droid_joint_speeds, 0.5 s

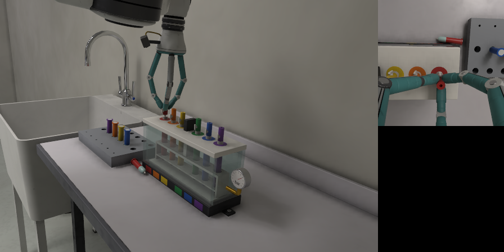R joints 71 61 -70 107 85 -95 -2, 542 -336 194, -4 5 -100, 69 72 1, 7, tips 0 -10 198, 7 4 199, -10 6 198. Torso joints 485. Base. Camera -109 -895 411, 77 56 -30, 60 -80 5

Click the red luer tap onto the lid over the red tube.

[-0.09, 0.03, -0.02, 0.01, -0.08, 0.14, 0.00, 0.91, 0.000, 0.008, -0.003, -0.006, -0.004, -0.003, 0.007, -0.003, -0.004, 0.000, 0.000, 0.000, 0.000]
